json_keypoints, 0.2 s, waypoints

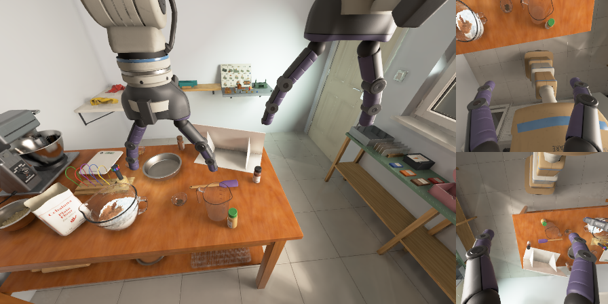R 334 -124 614, 0 0 -100, 0 100 0, 126, tips 0 -74 146, 0 74 147. L 328 112 517, 0 0 -100, 0 -100 0, 126, tips 0 75 146, 0 -74 147. Base. Head 1 38. Camera 100 3 726, 79 2 -62, 3 -100 0
{"right": {"points": [333.7, -124.2, 733.5, 333.5, -197.2, 613.5, 333.6, -51.1, 613.5], "thumb": [0.0, -74.4, 146.1], "index": [0.0, 73.7, 146.7]}, "left": {"points": [328.6, 111.7, 636.6, 328.4, 38.7, 516.6, 328.3, 184.8, 516.6], "thumb": [0.0, 74.6, 146.0], "index": [0.0, -74.0, 146.6]}, "base": [0.0, 0.0, 0.000], "head": [0.025, 0.661]}

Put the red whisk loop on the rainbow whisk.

{"right": {"points": [335.8, -126.2, 733.5, 335.6, -199.2, 613.5, 335.6, -53.1, 613.6], "index": [0.0, 73.6, 146.8]}, "left": {"points": [328.6, 109.7, 636.6, 328.4, 36.7, 516.6, 328.4, 182.8, 516.6]}, "base": [-7.9, 109.0, -0.130]}
